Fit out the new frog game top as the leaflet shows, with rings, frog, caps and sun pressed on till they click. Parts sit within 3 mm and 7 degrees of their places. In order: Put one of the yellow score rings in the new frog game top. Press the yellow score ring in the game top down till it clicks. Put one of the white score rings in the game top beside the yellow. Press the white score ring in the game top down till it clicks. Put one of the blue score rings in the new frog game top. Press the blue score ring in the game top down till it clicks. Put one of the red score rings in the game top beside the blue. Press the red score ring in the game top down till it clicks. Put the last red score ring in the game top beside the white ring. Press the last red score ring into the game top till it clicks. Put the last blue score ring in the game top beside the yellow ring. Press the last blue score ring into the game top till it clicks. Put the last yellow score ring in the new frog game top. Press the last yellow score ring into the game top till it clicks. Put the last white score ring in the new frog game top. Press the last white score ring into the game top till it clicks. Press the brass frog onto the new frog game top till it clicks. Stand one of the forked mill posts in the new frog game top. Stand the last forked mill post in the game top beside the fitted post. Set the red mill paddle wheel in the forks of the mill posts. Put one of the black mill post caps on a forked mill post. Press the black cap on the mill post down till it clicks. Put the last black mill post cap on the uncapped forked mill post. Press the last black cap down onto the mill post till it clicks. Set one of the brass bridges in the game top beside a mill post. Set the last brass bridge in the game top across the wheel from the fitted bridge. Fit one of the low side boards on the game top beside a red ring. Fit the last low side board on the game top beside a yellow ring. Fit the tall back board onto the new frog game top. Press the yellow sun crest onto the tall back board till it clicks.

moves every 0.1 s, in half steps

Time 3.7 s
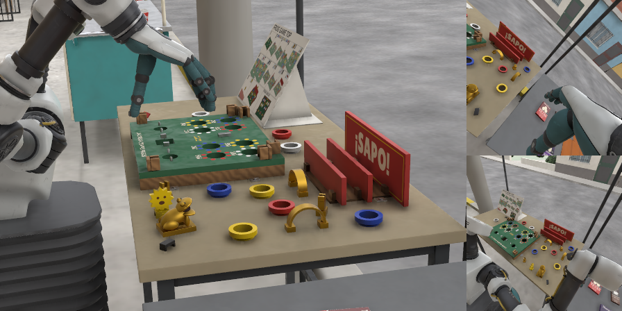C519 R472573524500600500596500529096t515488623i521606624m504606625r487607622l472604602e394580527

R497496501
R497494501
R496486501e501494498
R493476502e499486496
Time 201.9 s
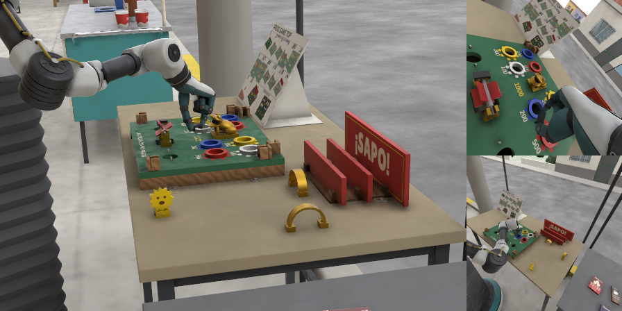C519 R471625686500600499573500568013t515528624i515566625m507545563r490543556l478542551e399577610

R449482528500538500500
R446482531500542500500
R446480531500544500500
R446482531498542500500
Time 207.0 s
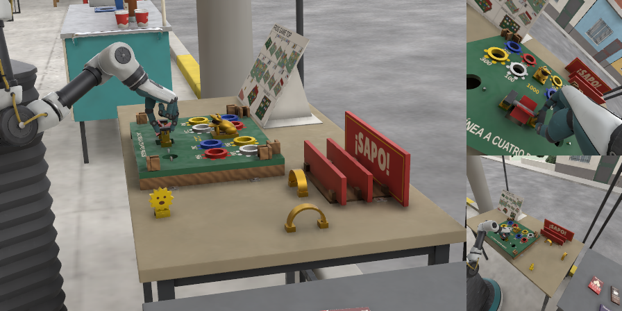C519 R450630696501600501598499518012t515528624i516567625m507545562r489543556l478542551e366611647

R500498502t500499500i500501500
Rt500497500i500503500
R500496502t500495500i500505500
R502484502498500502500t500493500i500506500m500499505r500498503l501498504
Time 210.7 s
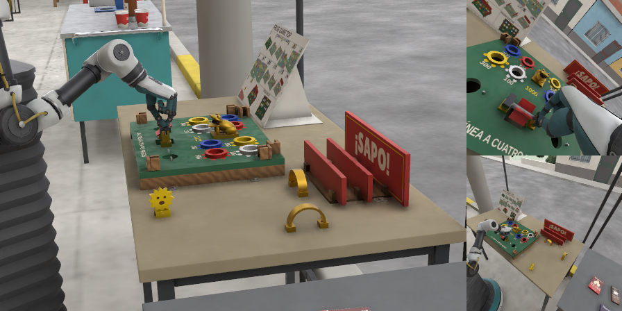C519 R450627697503600501598497518000t515544622i518552623m507544564r490541557l478541552e367611647

Rr499501499l500501499
hold
R495544497
R495548497
R493552496
hold
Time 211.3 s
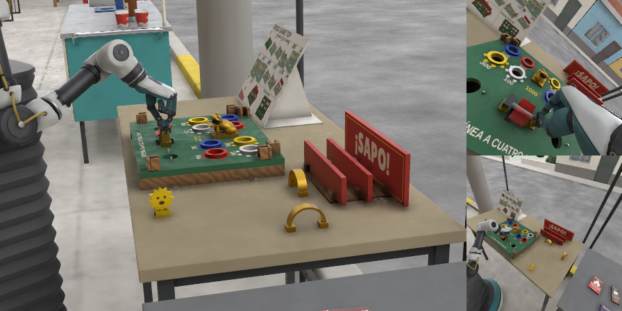C519 R450627697504600502598496518000t515544622i517553623m506545563r490542556l478542551e367611647

hold
R497532497
R498512498r500501500
R500494498t501501499i500497498m500500502r500500501l500499501
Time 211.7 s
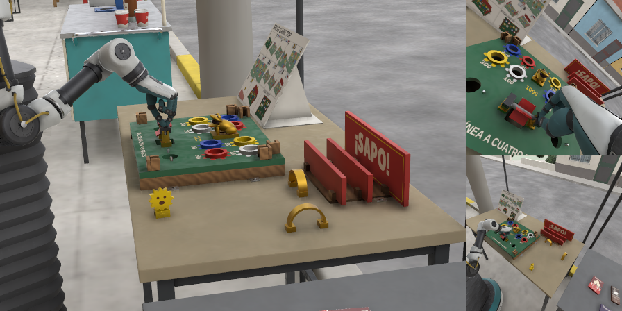C519 R450627697501600501598499518000t515543622i518552623m506545563r490542556l478542551e368611647

R502480500t500487502i498511501m500499504r500499506l501499503
R500480500t500478502i498520502m500497508l501498507
Rt500479502i498519502m500499508l501499504
Rm500500506r500500502
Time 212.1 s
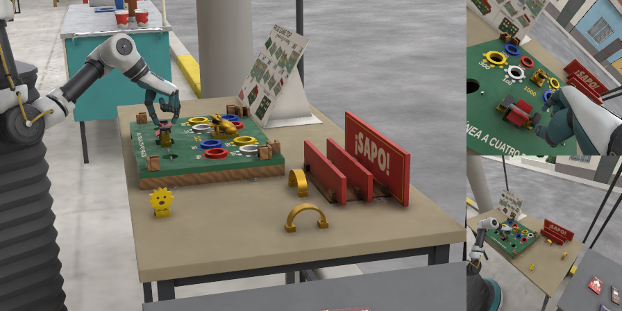C519 R450625696500600500598500518020t515522624i515572625m507543572r490541562l479540556e369611648

R497496503m500501504r500500502l500500502
hold
Rr500500502
Rr500500502l500500501
hold
Rr500499501
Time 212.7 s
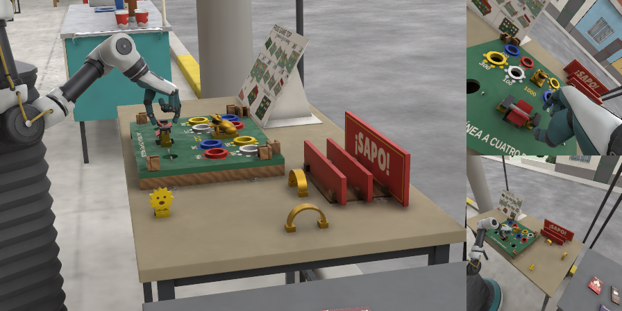C519 R450624697500600500598500518024t515519624i515574625m507543574r490540566l478539559e369611648

Rr500499501l501499501
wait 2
R498518500500506500500t500503500i500497500
R498534500500510500500t501508499i501493499m500500498r500501498l500501498
R496532499t500504500i500495500m499500500r500501500l500501500
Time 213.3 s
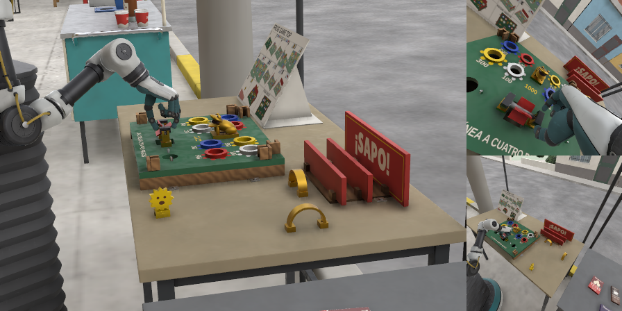C519 R450629696500600500599500514017t516524624i516569625m507543573r490540565l479539559e367611649

R498514502t500503500i500496500
R500502502t499502501i499497501m500500501r500500501l500499501
Ri500496500
Rt500504500i500501500
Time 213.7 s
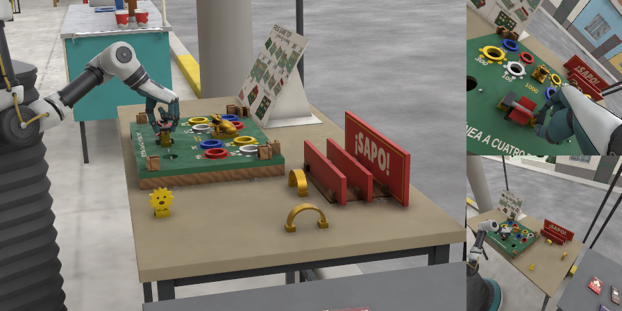C519 R450630696500600500599500514015t515525625i515567626m506543574r490541566l478539560e366611649

Rt500504499i500495499
Rt501510497i502488497m500500498r500500498l501501498
Rt501516496i502482495m500500497r500500497
Rt501517495m500500497r500500497l501501497
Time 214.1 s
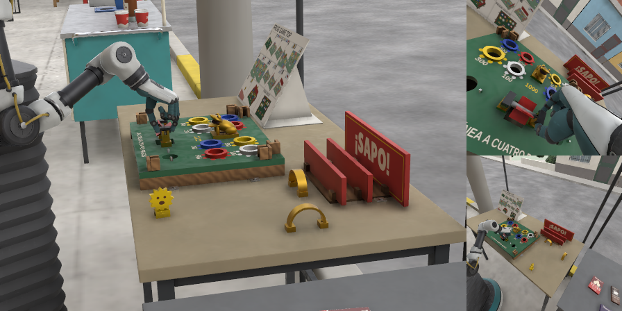C519 R450630696500600500599500514013t515527624i515566625m506543572r490541564l479540558e366611649

R498492502t501517495i502483495m500500497r500500497
R498482502m500500497r500500497l500500498
R500476502500496500500m500500497r500500497l500500498
R499480504500492500500m500500497r500500497l500500498
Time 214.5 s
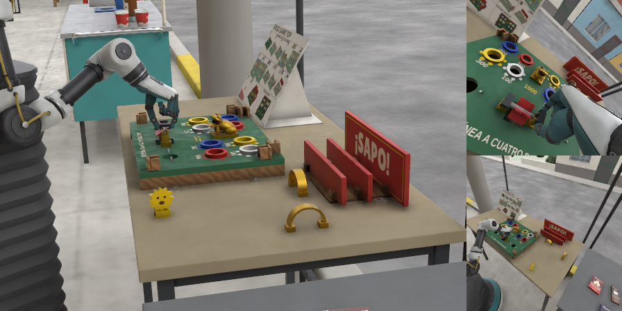C519 R450627696500600500599500515012t515527624i515566625m507543568r490541561l479540555e367611649

R499488504
R499492504500496500500m500500497r500501497l500501498
R500492502
hold
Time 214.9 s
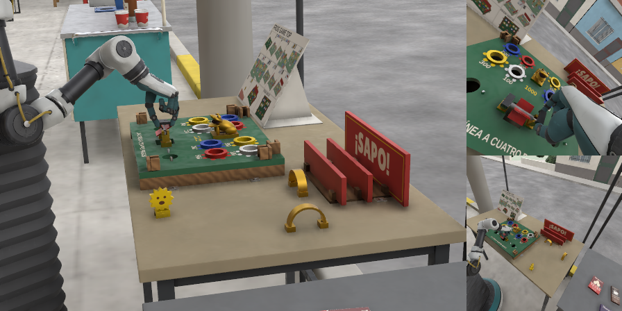C519 R450626697500600500598500518012t515527624i515566625m507544565r490541558l478541553e369611648

Rm500501498r500501498l500501498
hold
hold
R497512503502498500500
R497524503t501512497i502487496r500501500
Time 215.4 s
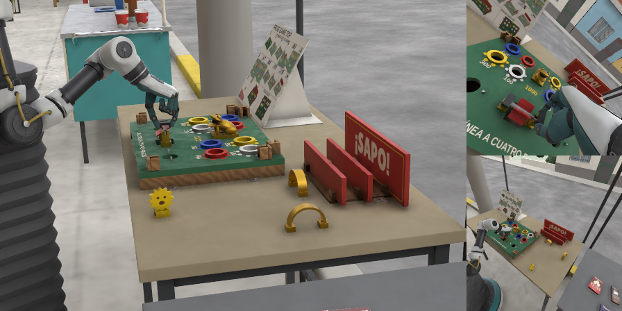C519 R450627697500600501598500519013t515527624i515566625m507545563r490542556l478542551e368611647

R498522502502498500500t500504499i501495499
R498510502t500499500i500501500r500499500
Rt500497500i500503500r500499500
Rt500495500i500505500
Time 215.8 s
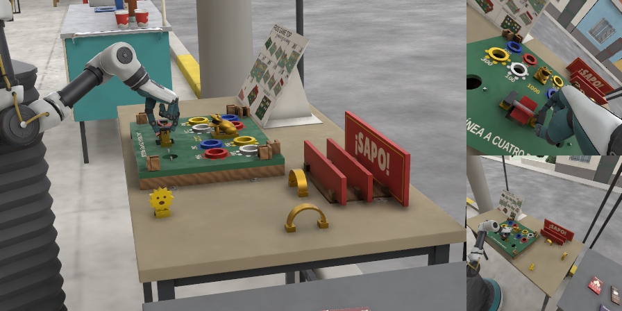C519 R450630697500600501598500519017t515525624i515568625m507545563r490542556l478542551e367611646

R500498502t500494500i500506500m500499505r500499504l500499504
R500496502t500497500i500504500m500500506l500499503
R500484502498502500500m500500506r500499507l501498506
R502470502496502499500m500500506l500499503
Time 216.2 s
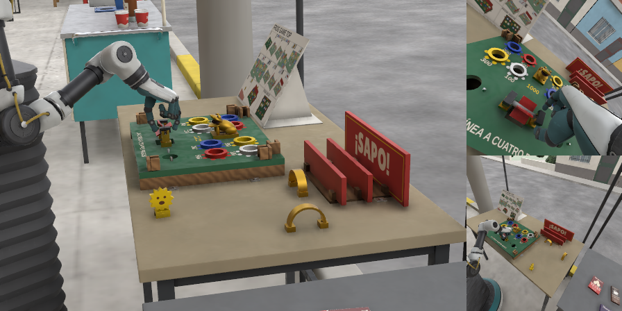C519 R450628697500600501598500519023t515521624i515573625m507544570r490540562l479540556e367611646

R502472502r500500504l500500503
R500484502m499500503l500500502
Rr500500502
Rm500500501
R500496502m500500501l501500501
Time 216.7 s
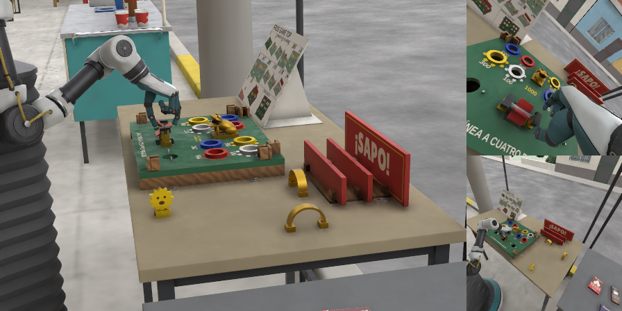C519 R450626697500600500598500518023t515521624i515573625m506544574r490540566l478540558e369611648

hold
Ri500499500
Rt500511500i500488500
R498500502
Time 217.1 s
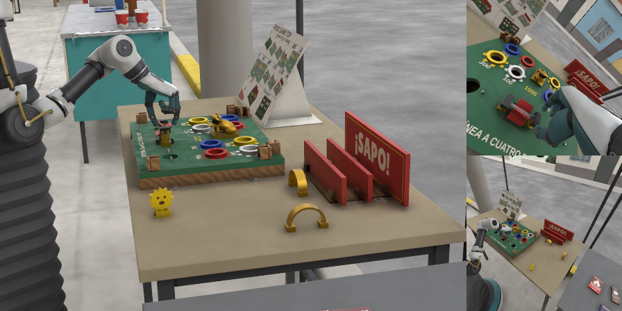C519 R451626697500600500598500518015t515526624i515568626m506544574r490540566l479540559e369611648

Rt500511500i501487500
Rt500508500
Rt500502500i501495500
Rt500503500
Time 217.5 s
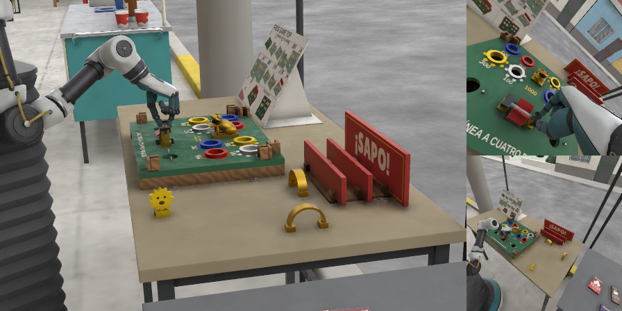C519 R450626696500600500598500518001t515534624i516558626m506544574r490540566l479540559e369611648

Rt500503499i500495498
Rt500502500i500499500
Ri500501500
hold
R498504502
